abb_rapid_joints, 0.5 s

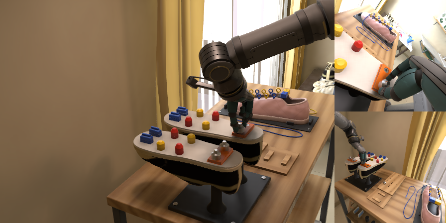R joints -22 34 4 77 -30 94 134, 481 94 183, 0 0 -100, -23 -97 0, 10, tips 13 23 105, 13 54 105, 6 37 53. Torso joints 583. Base. Camera 169 876 612, 50 -76 -42, -85 -53 -6
MoveAbsJ [-21.7,33.8,4.3,77.5,-30.2,93.6,134.0], vmax, fine, tool0;
g_MoveTo 9.7;
Set_thumb [13.3,23.4,105.0];
Set_index [12.6,54.0,105.4];
Set_middle [5.6,37.4,52.5];
Set_torso [582.9];
Set_base [0.0,0.0,0.0];

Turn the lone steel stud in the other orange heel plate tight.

MoveAbsJ [-17.4,12.4,8.4,108.7,-45.9,55.0,96.5], vmax, fine, tool0;
g_MoveTo 16.9;
Set_thumb [13.3,18.2,104.5];
Set_index [12.7,59.7,105.7];
Set_middle [5.6,35.9,57.5];
Set_base [0.1,0.0,0.0];
